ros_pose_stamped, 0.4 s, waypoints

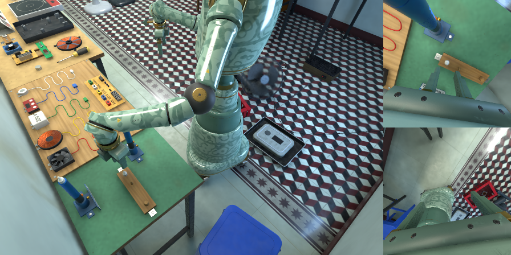R 355 -208 873, 0 0 -100, 0 -100 0, 110. L 378 583 907, 0 -1 -100, -85 53 0, 34. Base. Camera 88 982 1625, 5 -62 -78, -100 -8 0
right_pose: {position: {x: 0.3551, y: -0.2077, z: 0.8731}, orientation: {x: 1.000, y: 0.000, z: 0.000, w: 0.000}}
right_gripper: {position: 0.1100}
left_pose: {position: {x: 0.3776, y: 0.5835, z: 0.9071}, orientation: {x: 0.486, y: -0.874, z: 0.004, w: 0.005}}
left_gripper: {position: 0.0342}
base: {forward: 0.0000, left: 0.0000, turn_left: 0.000}

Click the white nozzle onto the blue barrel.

right_pose: {position: {x: 0.3552, y: -0.2079, z: 0.8729}, orientation: {x: 1.000, y: 0.000, z: 0.000, w: 0.000}}
left_pose: {position: {x: 0.3778, y: 0.5845, z: 0.8267}, orientation: {x: 0.486, y: -0.874, z: 0.001, w: 0.001}}
base: {forward: 0.0000, left: -0.0001, turn_left: 0.000}
